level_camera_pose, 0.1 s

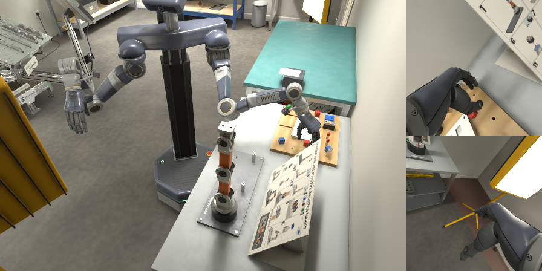R -534 713 899, 0 100 0, 18 0 -98, 96, tips 15 -12 123, 21 106 124, 4 106 125, -13 107 122, -28 104 102. L 438 851 891, -1 100 1, -71 -1 71, 36, tips 15 -21 125, 24 -72 125, 7 -73 126, -10 -40 66, -21 -39 60. Base. Camera 972, -2 67 74, 100 3 0
R367678475500600500518500402096t500500500i500500500m500500500r500500500l500500500 L610713473499600501429499571036t500500500i500500500m500500500r500500500l500500500 B500500500

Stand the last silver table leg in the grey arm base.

L623714472500600500429500571036i500500501
